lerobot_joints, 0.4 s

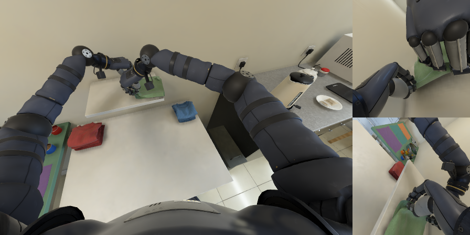R joints 84 2 -81 68 89 -55 -41, 582 171 374, 32 7 -95, -13 99 3, 0, tips 14 41 123, 21 54 125, 4 54 126, -13 49 122, -28 51 110. L joints 68 37 -51 65 93 -60 -53, 710 203 375, 31 -13 -94, -41 88 -25, 0, tips 16 -41 124, 22 -54 126, 4 -53 125, -13 -48 122, -27 -50 109. Torso joints 838. Base. Camera 124 -5 761, 60 -4 -80, -7 -100 0
{"right_j1.pos": 84.5, "right_j2.pos": 1.7, "right_j3.pos": -80.6, "right_j4.pos": 67.6, "right_j5.pos": 89.4, "right_j6.pos": -54.7, "right_j7.pos": -40.9, "right_grip.pos": 0, "right_thumb_x.pos": 14.3, "right_thumb_y.pos": 40.8, "right_thumb_z.pos": 123.2, "right_index_x.pos": 21.4, "right_index_y.pos": 54.5, "right_index_z.pos": 124.9, "right_middle_x.pos": 4.4, "right_middle_y.pos": 54.5, "right_middle_z.pos": 125.7, "right_ring_x.pos": -13.0, "right_ring_y.pos": 49.5, "right_ring_z.pos": 121.9, "right_little_x.pos": -27.7, "right_little_y.pos": 51.1, "right_little_z.pos": 109.6, "left_j1.pos": 68.2, "left_j2.pos": 36.8, "left_j3.pos": -51.4, "left_j4.pos": 65.5, "left_j5.pos": 93.0, "left_j6.pos": -59.8, "left_j7.pos": -52.9, "left_grip.pos": 0, "left_thumb_x.pos": 15.8, "left_thumb_y.pos": -41.0, "left_thumb_z.pos": 123.6, "left_index_x.pos": 21.8, "left_index_y.pos": -54.3, "left_index_z.pos": 125.6, "left_middle_x.pos": 3.6, "left_middle_y.pos": -52.9, "left_middle_z.pos": 125.1, "left_ring_x.pos": -12.6, "left_ring_y.pos": -48.4, "left_ring_z.pos": 121.6, "left_little_x.pos": -27.2, "left_little_y.pos": -50.2, "left_little_z.pos": 109.4, "t1.pos": 838.2, "forward.pos": 0.0, "left.pos": 0.0, "turn_left.pos": 0.0}

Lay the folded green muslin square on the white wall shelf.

{"right_j1.pos": 87.0, "right_j2.pos": -4.5, "right_j3.pos": -85.4, "right_j4.pos": 62.7, "right_j5.pos": 91.8, "right_j6.pos": -50.9, "right_j7.pos": -39.0, "right_grip.pos": 0, "right_thumb_x.pos": 15.6, "right_thumb_y.pos": 47.7, "right_thumb_z.pos": 121.0, "right_index_x.pos": 20.6, "right_index_y.pos": 50.4, "right_index_z.pos": 123.7, "right_middle_x.pos": 3.8, "right_middle_y.pos": 51.9, "right_middle_z.pos": 124.2, "right_ring_x.pos": -12.7, "right_ring_y.pos": 50.1, "right_ring_z.pos": 121.3, "right_little_x.pos": -27.5, "right_little_y.pos": 51.9, "right_little_z.pos": 109.5, "left_j1.pos": 66.4, "left_j2.pos": 40.8, "left_j3.pos": -49.1, "left_j4.pos": 65.3, "left_j5.pos": 96.2, "left_j6.pos": -61.8, "left_j7.pos": -57.5, "left_grip.pos": 0, "left_thumb_x.pos": 15.8, "left_thumb_y.pos": -49.4, "left_thumb_z.pos": 120.5, "left_index_x.pos": 20.9, "left_index_y.pos": -46.7, "left_index_z.pos": 122.7, "left_middle_x.pos": 3.7, "left_middle_y.pos": -51.7, "left_middle_z.pos": 124.5, "left_ring_x.pos": -12.6, "left_ring_y.pos": -48.3, "left_ring_z.pos": 121.6, "left_little_x.pos": -27.1, "left_little_y.pos": -50.2, "left_little_z.pos": 109.4, "t1.pos": 837.7, "forward.pos": 0.0, "left.pos": 0.0, "turn_left.pos": 0.0}
